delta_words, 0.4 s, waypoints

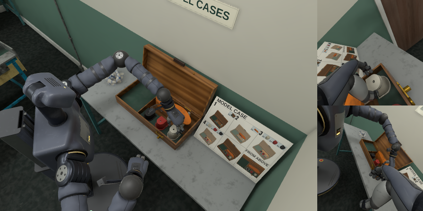R -94 852 265, 0 100 0, 4 0 100, 76, tips 15 1 125, 21 92 126, 4 93 126, -12 93 122, -27 92 108. L 92 1000 565, 0 100 0, -70 0 71, 52, tips 15 -13 125, 24 -80 126, 7 -80 125, -10 -41 63, -22 -39 57. Base. Camera 1122, 0 81 59, 100 0 0

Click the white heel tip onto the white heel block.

R right 0t500500500i500500500m500500500r500500500l500502500 L left 1 up 7 near 2 ccw 2t500500500i500500500m500500500r500500502l501500503 B500500500
